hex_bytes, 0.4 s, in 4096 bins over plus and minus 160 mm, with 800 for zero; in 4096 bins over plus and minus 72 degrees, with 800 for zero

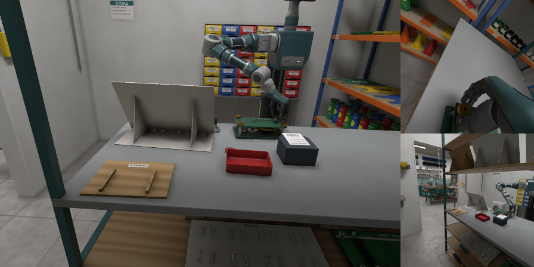R 397 373 1122, 0 100 0, 95 0 -31, 22, tips 18 28 124, 24 65 125, 6 65 125, -10 43 56, -22 42 51. Base. Camera 455, 1 39 92, 100 -2 0

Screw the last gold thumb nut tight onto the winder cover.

8028078018028023D7ABC7F57AC8057FB86580A8018428038037EB8338067EB8268047FE800
